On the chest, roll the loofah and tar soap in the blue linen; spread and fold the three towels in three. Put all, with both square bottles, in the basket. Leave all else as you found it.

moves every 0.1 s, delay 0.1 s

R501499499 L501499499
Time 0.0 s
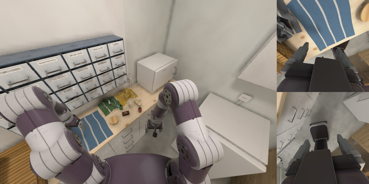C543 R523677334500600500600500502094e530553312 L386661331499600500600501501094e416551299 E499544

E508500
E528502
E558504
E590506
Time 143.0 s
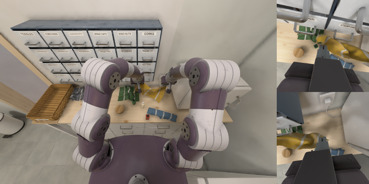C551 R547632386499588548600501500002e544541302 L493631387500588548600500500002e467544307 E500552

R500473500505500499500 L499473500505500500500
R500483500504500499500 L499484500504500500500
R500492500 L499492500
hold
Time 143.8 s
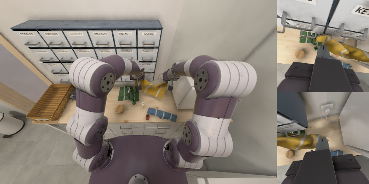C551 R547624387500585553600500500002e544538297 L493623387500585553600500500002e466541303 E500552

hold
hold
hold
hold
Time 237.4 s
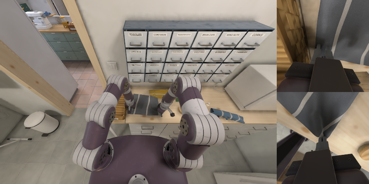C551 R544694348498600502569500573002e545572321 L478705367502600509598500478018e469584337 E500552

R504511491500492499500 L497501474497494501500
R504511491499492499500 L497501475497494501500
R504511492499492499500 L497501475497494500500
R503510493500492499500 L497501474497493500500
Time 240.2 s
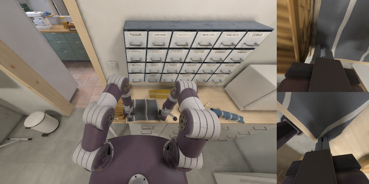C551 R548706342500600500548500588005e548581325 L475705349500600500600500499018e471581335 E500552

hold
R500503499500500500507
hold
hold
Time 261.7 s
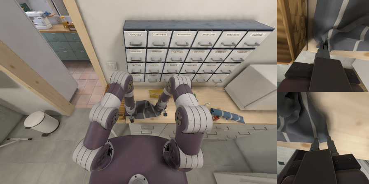C551 R542702355500600500592500539030e542579330 L480702344499600500600501498002e476576334 E500552

hold
R499499499 L500499500
hold
hold
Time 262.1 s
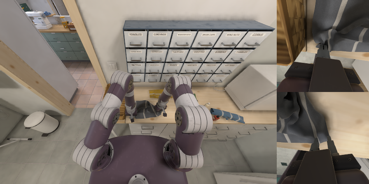C551 R541702355500600500593500536030e542579330 L480702345500600500600500498002e476576334 E500552

hold
hold
L499500499
hold
L499500499
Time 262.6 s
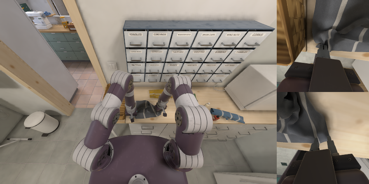C551 R541702355500600500593500536030e542579330 L480702345500600500600500498002e476576334 E500552

L499500499
hold
hold
R500501499500499500500
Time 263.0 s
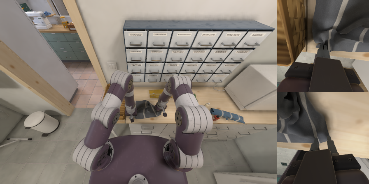C551 R541702355500600500593500536030e542579330 L480702345500600500600500498002e476576335 E500552

R499504500500497500500
R498508500500495500500
R498511501500494500500
R498509501500495500500
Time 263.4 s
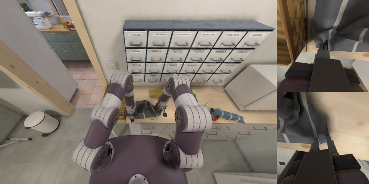C551 R541705355500600500591500541030e542582331 L480702345500600500600500498002e476576335 E500552

R499506500501496500500
hold
hold
hold
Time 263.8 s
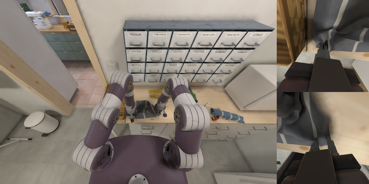C551 R541706356500600501589500546030e542583332 L480702345500600500600500498002e476576335 E500552

R499502498499500500495
R498502498
R497502497500500500493
R497502497500500500493
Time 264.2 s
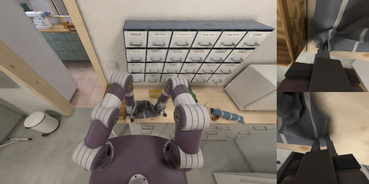C551 R540706356500600500589500546023e541583332 L480702345500600500600500498002e476576335 E500552

R497502496
R497502496500500500493
R497502497
R497502497499500501496
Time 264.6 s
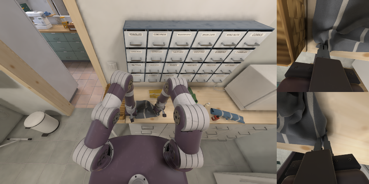C551 R539706355501600500589499546011e541583332 L480702345500600500600500498002e476576335 E500552

R497502497
R497502497500500500497
R497502497
R497502497
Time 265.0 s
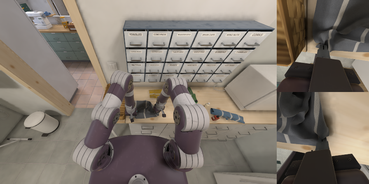C551 R538706355500600500589500546003e540583332 L480702345500600500600500498002e476576335 E500552

R498502497
hold
hold
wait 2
R500499499500504500500 L500498502500499500500
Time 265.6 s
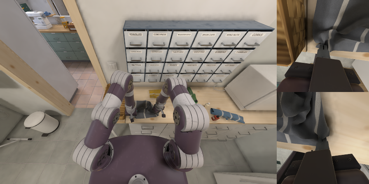C551 R538706355500600500589500546003e539583331 L480702345500600500600500498002e476576335 E500552

R501496501500508500500 L500496505500498500500
R503490504500512500500 L500492510500498500500
R504484507500516500500 L501488515501498500500
R504481508501517500500 L501486516501498500500
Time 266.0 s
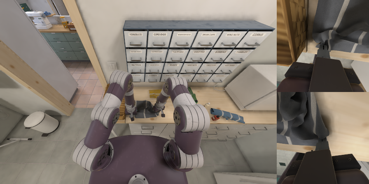C551 R538704355500600500593500536003e540581331 L480700348500600500600500500002e475575334 E500552

R504479508501516500500 L501485516501498500500
R504478509501514500500 L500483516502498500500
R504477511501512500500 L500481518
R503477511502509500500 L500480517502499500500
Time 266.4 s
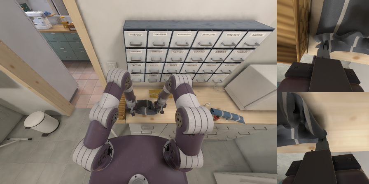C551 R540696360500600502599500513003e541575328 L480694355500600502600500503002e473571333 E500552

R503475511502506500500 L500479517502500500500
R502473511502504500500 L500476518503501500500
R502471513503503500500 L500473519503502500500
R502471513504502500500 L500470518504502500500
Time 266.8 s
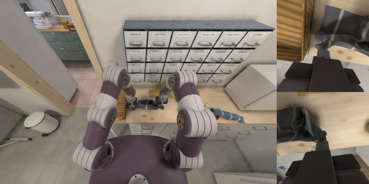C551 R542683366500600505600500502002e543566324 L481683364500600506600500503002e469564329 E500552

R502469514505502500500 L499468519505502500500
R502468515505502500500 L499467519505502500500
R501467516505501500500 L499466519505502500500
R501468516505501500500 L500468519505501500500
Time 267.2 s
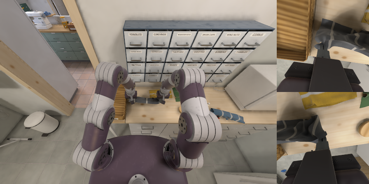C551 R543671372500599512600500499002e543560320 L480670372500599512600500500002e467558326 E500552

R501468517505500500500 L500469519505501500500
R501469517505500500500 L500469518505500500500
R501469518505500499500 L500468518506500500500
R501469518505500499500 L500468518506500500500
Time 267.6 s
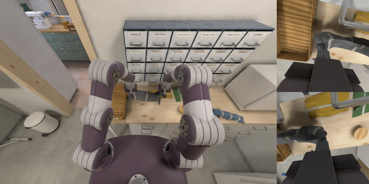C551 R543656381500598520600500499002e543554315 L480655381501598520600500499002e464552320 E500552

R501470518505500500500 L500471517505500500500
R500476514504500500500 L500477514504500500500
R500485509503500500500 L500485508503500500500
R500492504 L500492503
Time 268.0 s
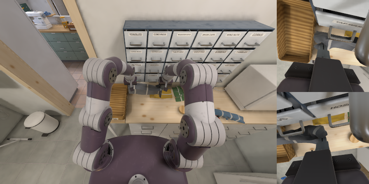C551 R544645387500597526600500499002e543552314 L481644388501596526600500498002e463550318 E500552

hold
hold
hold
hold
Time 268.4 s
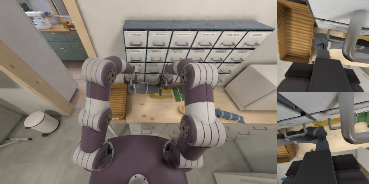C551 R544644388500596527600500499002e543551313 L481642389501596528600500499002e463549318 E500552

hold
R499499498
hold
hold
